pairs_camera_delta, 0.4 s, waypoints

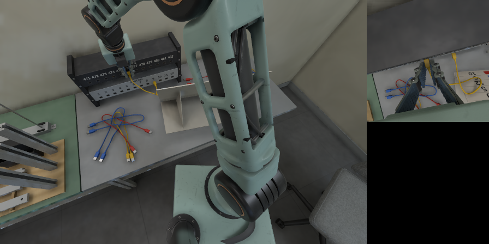R -240 -216 653, -12 19 97, 93 -33 17, 13. Base. Camera 1405, 0 -49 -87

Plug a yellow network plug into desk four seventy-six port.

position x=+0 y=+0 z=+0 rotation rx=-0.1 ry=+0.0 rz=+0.0 grip=+15
